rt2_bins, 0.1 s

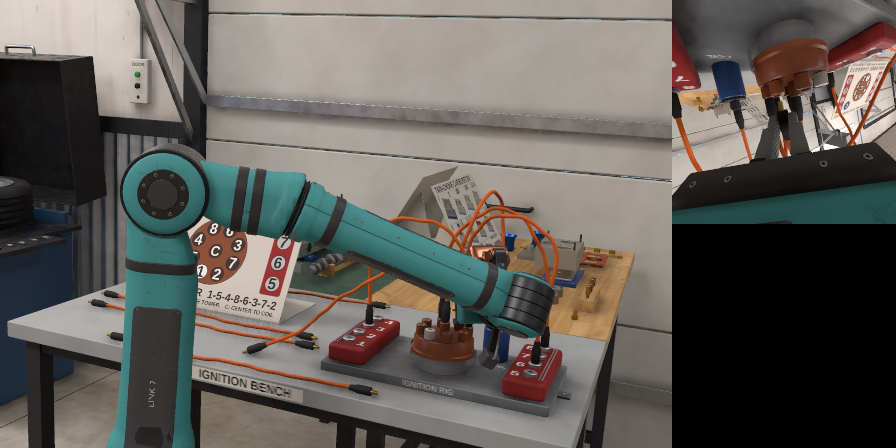R 510 -325 141, 73 59 -34, -63 77 0, 14. Base. Camera -795 -722 539, 87 45 -18, 46 -88 5

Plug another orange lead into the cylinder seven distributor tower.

0 128 128 126 128 128 128 255 128 128 128
